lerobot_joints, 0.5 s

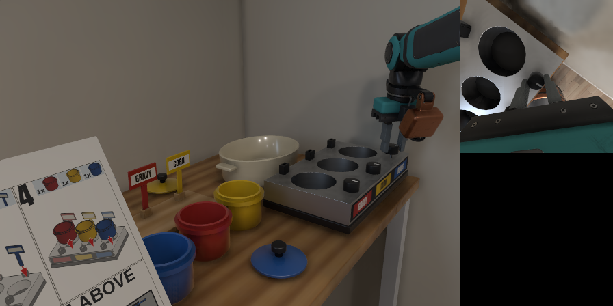R joints 80 2 98 2 73 167, 181 -630 101, 5 -10 -99, -92 -39 0, 31. Camera 323 288 380, 27 -91 -31, -96 -27 -4
{"j1.pos": 79.7, "j2.pos": 2.2, "j3.pos": 98.5, "j4.pos": 1.6, "j5.pos": 73.1, "j6.pos": 167.1, "grip.pos": 28}

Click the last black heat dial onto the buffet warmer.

{"j1.pos": 79.8, "j2.pos": 2.1, "j3.pos": 99.8, "j4.pos": 1.9, "j5.pos": 71.3, "j6.pos": 165.6, "grip.pos": 17}
